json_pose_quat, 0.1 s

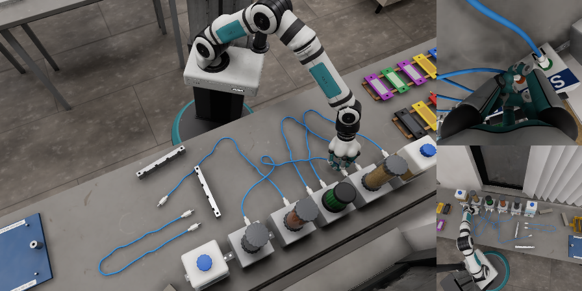R 432 584 49, 40 24 -89, 75 47 46, 24, tips 0 25 105, 10 -4 144, -16 -19 78, 4 -9 124, -9 -3 144. Base. Camera 930 208 1097, -42 -9 -90, -21 98 0
{"arm": {"position": [0.432, 0.584, 0.049], "rotation": [0.119, 0.472, 0.849, 0.207], "gripper": 0.024, "thumb": [0.000, 0.025, 0.105], "index": [0.010, -0.004, 0.144], "middle": [-0.016, -0.019, 0.078], "ring": [0.004, -0.009, 0.124], "little": [-0.009, -0.003, 0.144]}, "base": [0.000, 0.000, 0.000]}

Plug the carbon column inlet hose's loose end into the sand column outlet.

{"arm": {"position": [0.437, 0.590, 0.053], "rotation": [0.125, 0.470, 0.844, 0.224], "gripper": 0.031, "thumb": [0.000, 0.028, 0.100], "index": [-0.003, -0.002, 0.135], "middle": [-0.013, -0.017, 0.093], "ring": [0.012, -0.017, 0.109], "little": [0.004, -0.001, 0.135]}}
